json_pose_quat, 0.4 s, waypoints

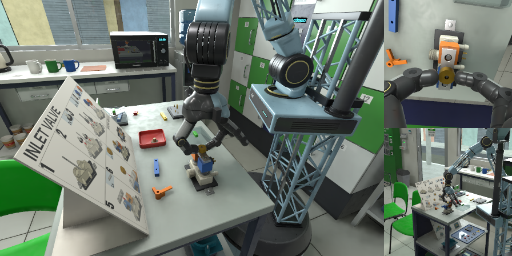R 424 396 102, 0 0 -100, -90 -44 0, 22, tips 0 -26 158, 30 121 161, 0 20 160, -30 124 158. Camera 446 834 427, 2 -86 -50, -100 -4 2
{"arm": {"position": [0.424, 0.396, 0.102], "rotation": [0.001, 0.850, -0.527, -0.001], "gripper": 0.022, "thumb": [0.000, -0.026, 0.158], "index": [0.030, 0.121, 0.161], "middle": [0.000, 0.020, 0.160], "ring": [-0.030, 0.124, 0.158]}}

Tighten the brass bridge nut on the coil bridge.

{"arm": {"position": [0.423, 0.396, 0.101], "rotation": [0.001, 0.690, -0.723, -0.002], "gripper": 0.005, "thumb": [0.000, -0.019, 0.155], "index": [0.030, 0.110, 0.169], "middle": [0.000, 0.010, 0.155], "ring": [-0.030, 0.111, 0.168]}}
